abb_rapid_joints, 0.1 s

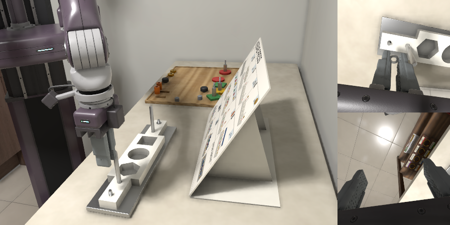R joints -16 3 11 126 0 41 16, 333 -111 310, 0 0 -100, 0 100 0, 94. L joints -3 55 20 59 -1 47 59, 569 162 122, -1 1 -100, -82 57 2, 14. Torso joints 839. Base. Camera 1120 123 465, -86 28 -42, 33 94 -6
T_ROB_R: MoveAbsJ [-16.3,2.7,11.0,125.6,-0.2,40.6,16.4], vmax, fine, tool0;
T_ROB_R: g_MoveTo 94.0;
T_ROB_L: MoveAbsJ [-3.2,55.1,20.0,59.0,-0.6,46.6,59.0], vmax, fine, tool0;
T_ROB_L: g_MoveTo 14.5;
Set_torso [839.2];
Set_base [0.0,0.0,0.0];

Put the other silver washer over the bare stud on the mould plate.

T_ROB_R: MoveAbsJ [-16.3,2.6,11.0,125.7,-0.1,40.6,16.4], vmax, fine, tool0;
T_ROB_L: MoveAbsJ [-3.8,61.6,19.4,54.4,-0.4,44.7,59.4], vmax, fine, tool0;
T_ROB_L: g_MoveTo 12.4;
Set_base [0.0,0.1,0.0];
